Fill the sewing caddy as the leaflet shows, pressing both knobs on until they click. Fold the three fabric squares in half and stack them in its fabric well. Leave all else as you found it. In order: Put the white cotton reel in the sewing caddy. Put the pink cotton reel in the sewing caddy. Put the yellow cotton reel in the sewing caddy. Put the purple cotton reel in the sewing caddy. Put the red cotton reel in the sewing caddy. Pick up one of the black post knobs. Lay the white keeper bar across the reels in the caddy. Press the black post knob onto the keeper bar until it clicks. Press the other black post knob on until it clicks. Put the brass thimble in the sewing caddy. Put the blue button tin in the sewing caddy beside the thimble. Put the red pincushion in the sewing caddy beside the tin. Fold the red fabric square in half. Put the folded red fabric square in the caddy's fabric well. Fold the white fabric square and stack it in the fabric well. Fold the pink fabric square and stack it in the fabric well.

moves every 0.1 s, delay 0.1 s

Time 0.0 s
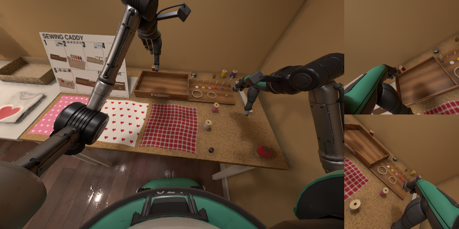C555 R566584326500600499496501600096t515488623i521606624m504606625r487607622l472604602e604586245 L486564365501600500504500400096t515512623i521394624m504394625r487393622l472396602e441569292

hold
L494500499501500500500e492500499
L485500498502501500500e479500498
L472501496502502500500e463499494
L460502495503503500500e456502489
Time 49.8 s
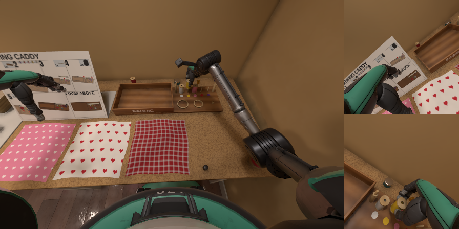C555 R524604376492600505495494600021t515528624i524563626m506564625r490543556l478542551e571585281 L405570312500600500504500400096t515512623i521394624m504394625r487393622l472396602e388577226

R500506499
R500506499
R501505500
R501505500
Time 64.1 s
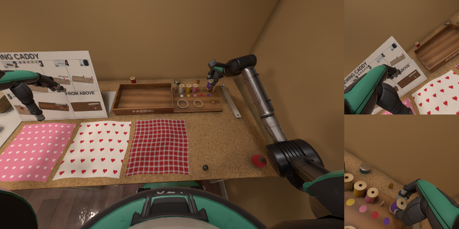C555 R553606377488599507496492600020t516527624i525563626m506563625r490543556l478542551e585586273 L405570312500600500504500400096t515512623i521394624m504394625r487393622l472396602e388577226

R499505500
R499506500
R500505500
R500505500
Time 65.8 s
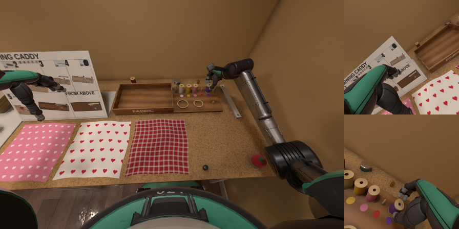C555 R553609377488599507496492600040t516519624i524573626m506573625r490541559l478540553e585587272 L405570312500600500504500400096t515512623i521394624m504394625r487393622l472396602e388577226

Rr500500503l500500503
Ri499500500r500500502l500500503
Rr500500502l500500502
Rr500500502
Rr500500502
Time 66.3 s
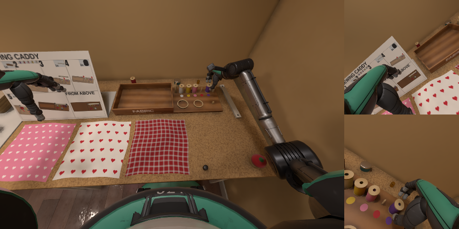C555 R553609377488599507496492600044t515517625i523576625m506576625r490540564l478540558e585587272 L405570312500600500504500400096t515512623i521394624m504394625r487393622l472396602e388577226

Rr500500502l501500501
hold
R500498500l500499501
R500492500
R500484500
R500476500
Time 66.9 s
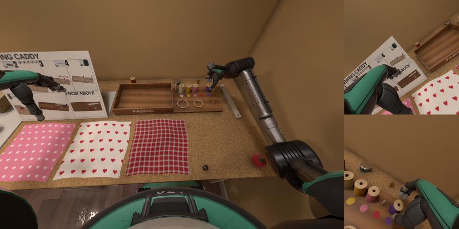C555 R553607377488599507496492600044t515517625i523576625m506576625r490540566l478539560e585586272 L405570312500600500504500400096t515512623i521394624m504394625r487393622l472396602e388577226

R498472499
R493474499499497499500
R488480499499494498500
R481488498499491496500
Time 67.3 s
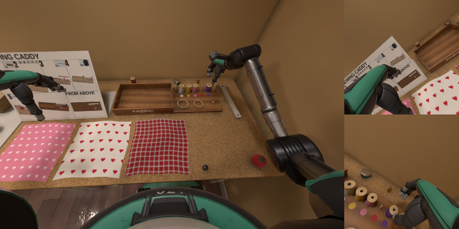C555 R551596377489599507493493600044t515517625i523576625m506576625r490540566l478539560e585584276 L405570312500600500504500400096t515512623i521394624m504394625r487393622l472396602e388577226

R475494497499488495500
R472497497499486494500
R472499497498487494500
R477500497499489496500
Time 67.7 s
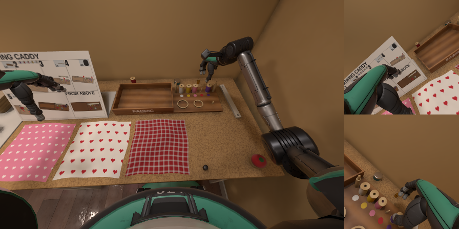C555 R541594376496600504475496597044t515517625i523576625m506576625r490540566l478539560e583581280 L405570312500600500504500400096t515512623i521394624m504394625r487393622l472396602e388577226

R485500498499492497500
R493500499
R497499499
hold
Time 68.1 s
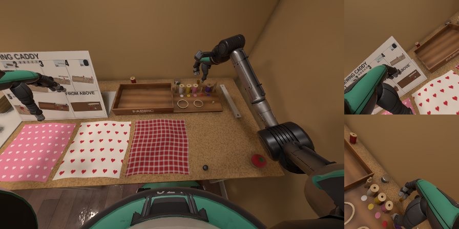C555 R536594375500600502466498594044t515517625i523576625m506576625r490540566l478539560e580580283 L405570312500600500504500400096t515512623i521394624m504394625r487393622l472396602e388577226

hold
B500501500
B500505500
B500514500
B500524500
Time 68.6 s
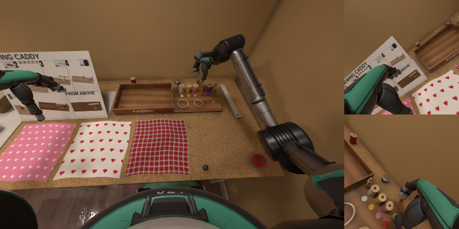C555 R535594375499600502466498594044t515517625i523576625m506576625r490540566l478539560e579580283 L405569312500600500504500400096t515512623i521394624m504394625r487393622l472396602e387577226

B499532501
R496499500 B499540501
B499546501
B500551501
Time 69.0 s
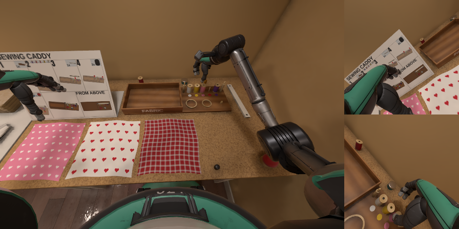C555 R535594375499600502466498594044t515517625i523576625m506576625r490540566l478539560e580580283 L405570312500600500504500400096t515512623i521394624m504394625r487393622l472396602e387577226

B500554501
B499556501
B499556501
B500555501
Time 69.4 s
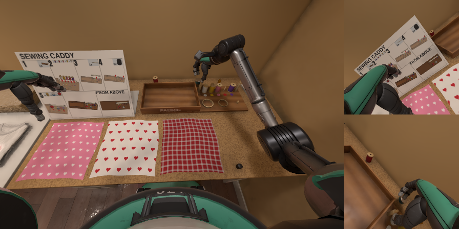C555 R535594375500600502466498594044t515517625i523576625m506576625r490540566l478539560e580580283 L405570312500600500504500400096t515512623i521394624m504394625r487393622l472396602e388577226

B500551501
B499546501
B499539501
B500532500
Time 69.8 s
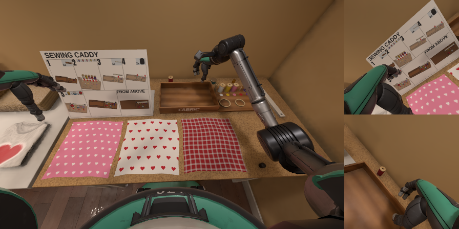C555 R536594375500600502466498594044t515517625i523576625m506576625r490540566l478539560e581580283 L405570312500600500504500400096t515512623i521394624m504394625r487393622l472396602e388577226

B500523500
B500513500
hold
hold
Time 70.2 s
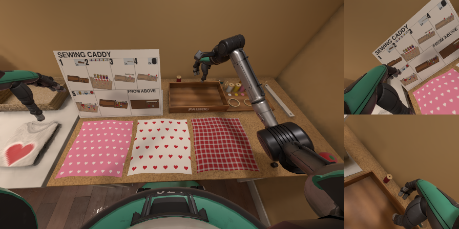C555 R536594375500600502466498594044t515517625i523576625m506576625r490540566l478539560e581580283 L405570312501600500504500400096t515512623i521394624m504394625r487393622l472396602e389577226

hold
hold
hold
hold
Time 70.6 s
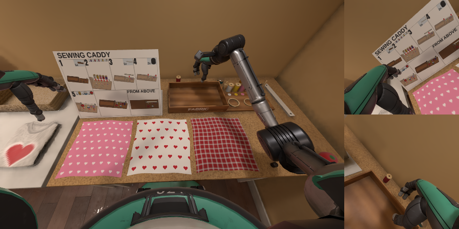C555 R535594375500600502466498594044t515517625i523576625m506576625r490540566l478539560e580580283 L405570312500600500504500400096t515512623i521394624m504394625r487393622l472396602e387577226

hold
hold
hold
hold
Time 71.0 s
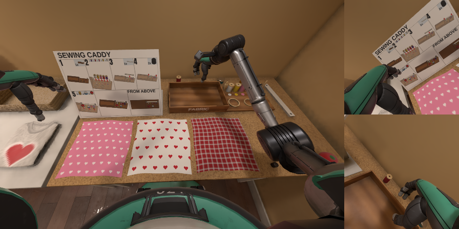C555 R535594375500600502466498594044t515517625i523576625m506576625r490540566l478539560e580580283 L405570312500600500504500400096t515512623i521394624m504394625r487393622l472396602e388577226

hold
hold
hold
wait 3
R496501504500498502500
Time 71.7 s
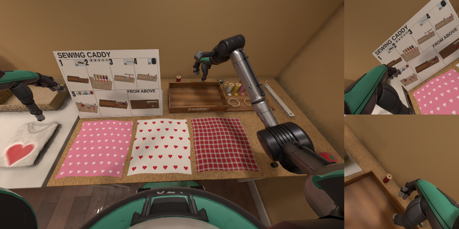C555 R535594375500600502466498594044t515517625i523576625m506576625r490540566l478539560e580580283 L405570312500600500504500400096t515512623i521394624m504394625r487393622l472396602e388577226

R491502509499496505500
R485504514499494508500
R482505517499493510500
R480506519499492511500
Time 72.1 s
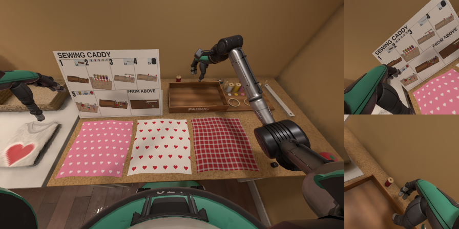C555 R531595379493600501461497592044t515517625i523576625m506576625r490540566l478539560e577579285 L405570312500600500504500400096t515512623i521394624m504394625r487393622l472396602e388577226

R479506519499492511500
R480506519499492511500
R481505519499492511500
R484504516499494509500
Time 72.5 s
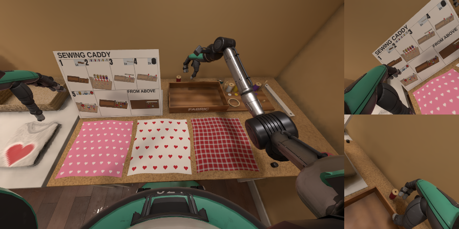C555 R522598387477597496452492587044t515517625i523576625m506576625r490540566l478539560e570575291 L405570312500600500504500400096t515512623i521394624m504394625r487393622l472396602e388577226

R488503511500496506500
R494502506500498503500
hold
R500499500501500501500
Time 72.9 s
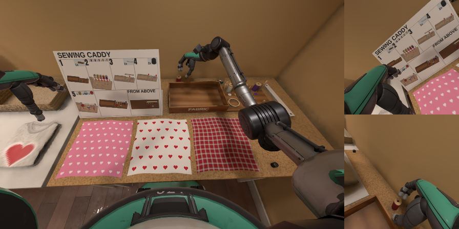C555 R517599391469595493447488584044t515517625i523576625m506576625r490540566l478539560e564570295 L405570312500600500504500400096t515512623i521394624m504394625r487393622l472396602e388577226

hold
hold
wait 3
R499499500
hold
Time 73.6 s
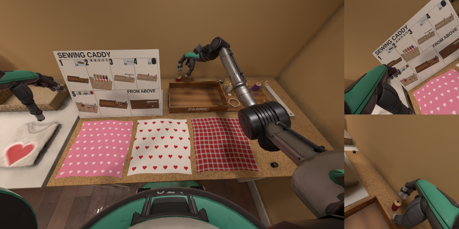C555 R516599392468594494447487584044t515517625i523576625m506576625r490540566l478539560e564570295 L405570312500600500504500400096t515512623i521394624m504394625r487393622l472396602e388577226

hold
R500500500
hold
hold
R500500501499503499500
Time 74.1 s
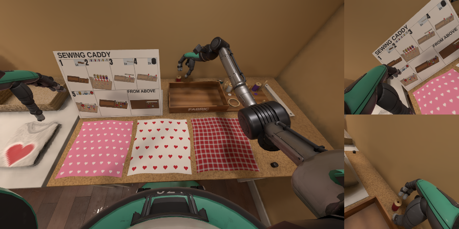C555 R516599392468594494447487584044t515517625i523576625m506576625r490540566l478539560e564570295 L405570312500600500504500400096t515512623i521394624m504394625r487393622l472396602e388577226

R500500502499507498500
R499501502499511497500e504504497
R498502503499514496500e507502498
R498502503498515496500
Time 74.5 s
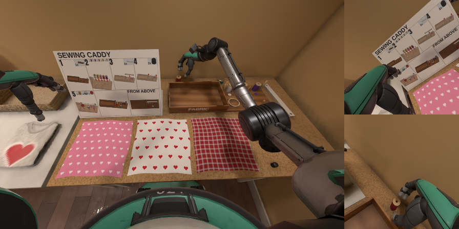C555 R516600393470595496457490590044t515517625i523576625m506576625r490540566l478539560e565571294 L405570312500600500504500400096t515512623i521394624m504394625r487393622l472396602e388577226

R499502504498515497500
R498503504498516496500
R498502504498516496500
R498502503499515496500
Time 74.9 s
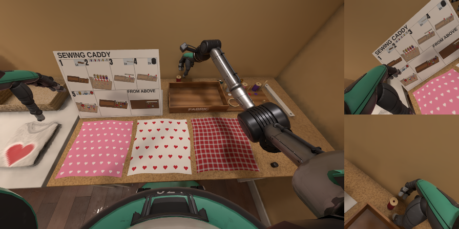C555 R515601395475597500478495597044t515517625i523576625m506576625r490540566l478539560e564572294 L405570312500600500504500400096t515512623i521394624m504394625r487393622l472396602e388577226

R497503503499515496500
R496504503499515496500
R496503504499516496500
R496504503499516496500
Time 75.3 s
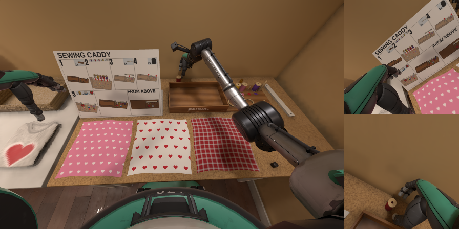C555 R515602396481598503501497600044t515517625i523576625m506576625r490540566l478539560e561571295 L405570312500600500504500400096t515512623i521394624m504394625r487393622l472396602e388577226

R496504503499515497500
R495505503499515497500
R495505503500516496500
R495505503500516496500
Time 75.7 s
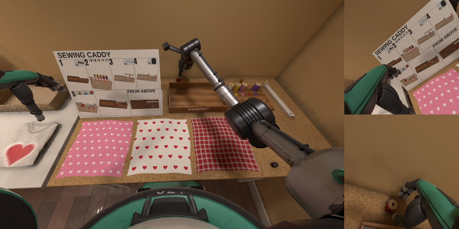C555 R513604398487599505524498597044t515517625i523576625m506576625r490540566l478539560e554569296 L405570312500600500504500400096t515512623i521394624m504394625r487393622l472396602e388577226

R495505503500515497500
R495504503500512497500
R497503502500509498500e489487505
R498501501
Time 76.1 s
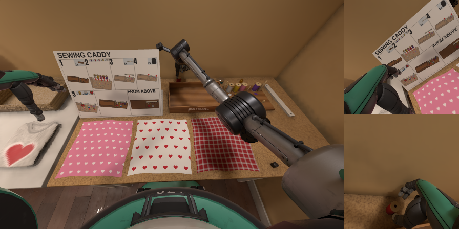C555 R511606399492599507543497590044t515517625i523576625m506576625r490540566l478539560e546565298 L405570312500600500504500400096t515512623i521394624m504394625r487393622l472396602e388577226

hold
hold
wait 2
R501502500
R501504501
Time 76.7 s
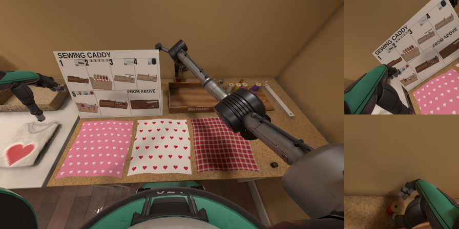C555 R511607399493599507545496589044t515517625i523576625m506576625r490540566l478539560e545563299 L405570312500600500504500400096t515512623i521394624m504394625r487393622l472396602e388577226

R501505501e501498503
R500505501e502496503
R500506500e501498503
R500505499500500500500e500500502
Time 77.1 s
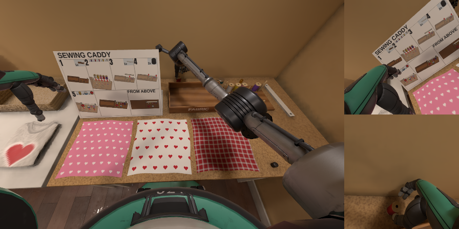C555 R511609400493599507545496589044t515517625i523576625m506576625r490540566l478539560e546562299 L405570312500600500504500400096t515512623i521394624m504394625r487393622l472396602e388577226

R500505499e501499501
R500505500e500498501
R500505500e500499502
R500506500e500499501
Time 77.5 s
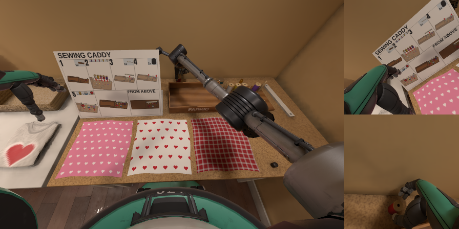C555 R511611400493600507545496589044t515517625i523576625m506576625r490540566l478539560e546562299 L405570312500600500504500400096t515512623i521394624m504394625r487393622l472396602e388577226

R501505500e500500502
R500505500e500499501
R500506499e500500502
R500505500e500498501
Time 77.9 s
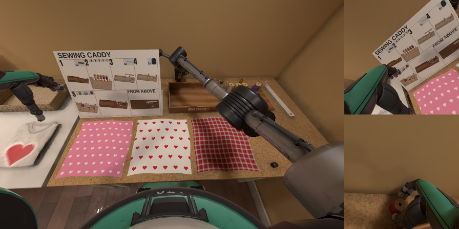C555 R511614400493599507545497589044t515517625i523576625m506576625r490540566l478539560e546562299 L405570312500600500504500400096t515512623i521394624m504394625r487393622l472396602e388577226

R500504500e500499501
hold
hold
hold
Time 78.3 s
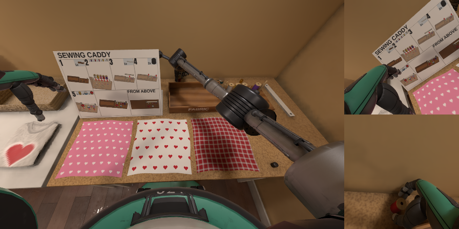C555 R511615400493599507545496589044t515517625i523576625m506576625r490540566l478539560e546561300 L405570312500600500504500400096t515512623i521394624m504394625r487393622l472396602e388577226

Rt500501500
Rt500506500i500496500m500495500
hold
Rt500505500i500496500m500495500
Rt500505500i500496500m500495500
Rt500505500i500496500m500495500
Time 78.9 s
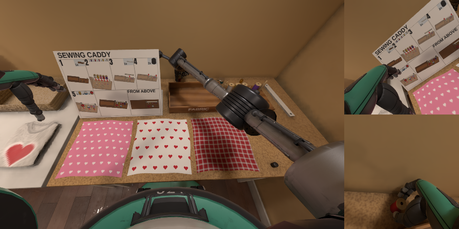C555 R511615400493599507545496589034t515522625i523572625m506571625r490540566l478539560e546561300 L405570312500600500504500400096t515512623i521394624m504394625r487393622l472396602e388577226

Rt500505500i500496500m500495500
Rt500505500i500496500m500495500
Rt500505500i500496500m500495500
Rt500500499i500496500m501500500
